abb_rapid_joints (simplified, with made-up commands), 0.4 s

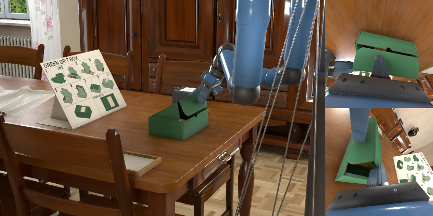R joints 17 -1 91 69 -85 29, 493 -124 127, 36 86 -36, 54 13 83, 4. L joints -52 5 106 -24 -95 54, 417 -65 130, 47 6 -88, -13 99 0, 0. Torso joints 706. Base. Camera -587 1659 636, 55 -79 -26, -82 -57 0
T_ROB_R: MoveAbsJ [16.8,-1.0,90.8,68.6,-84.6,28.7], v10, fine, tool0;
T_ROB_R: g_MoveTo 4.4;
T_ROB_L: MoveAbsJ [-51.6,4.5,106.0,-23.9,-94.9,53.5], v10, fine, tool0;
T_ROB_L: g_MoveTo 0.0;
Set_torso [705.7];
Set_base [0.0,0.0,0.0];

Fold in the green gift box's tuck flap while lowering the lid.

T_ROB_R: MoveAbsJ [18.4,-2.6,86.4,74.2,-82.9,14.0], v60, fine, tool0;
T_ROB_R: g_MoveTo 0.0;
T_ROB_L: MoveAbsJ [-51.0,4.1,102.3,-23.8,-90.8,54.7], v60, fine, tool0;
T_ROB_L: g_MoveTo 0.3;
Set_base [0.0,-0.1,0.0];
